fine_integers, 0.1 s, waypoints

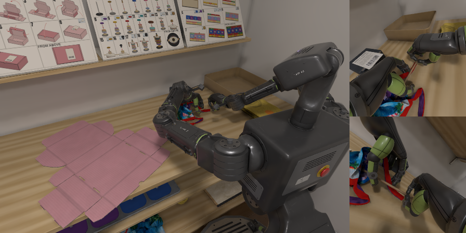R 615 -103 785, 45 2 -89, 89 2 45, 0, tips 18 37 107, 19 52 108, 6 45 63, -10 43 56, -22 42 51. L 604 -23 792, -25 -31 -92, -74 67 -2, 39, tips 16 -24 124, 23 -77 126, 6 -77 124, -10 -40 64, -21 -39 58. Base. Camera -291 546 1466, 75 -34 -57, -40 -91 2
61479,-10347,78454,19362,19923,4856,0,1786,3717,10696,1923,5199,10806,639,4534,6307,-1015,4317,5605,-2212,4210,5123,60387,-2329,79243,11102,-25320,2600,3852,1562,-2368,12366,2309,-7721,12553,605,-7719,12420,-960,-4018,6441,-2110,-3933,5818,0,0,0

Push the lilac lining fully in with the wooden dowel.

61523,-10358,78410,19484,19860,4714,9,1850,4823,10297,2319,3617,9229,636,4444,6334,-1024,4338,5581,-2137,4115,5118,61175,-545,79863,12810,-25148,2415,5960,1497,-922,12471,2409,-8521,12553,607,-8439,12521,-959,-4018,6641,-2105,-3930,5829,15,29,4
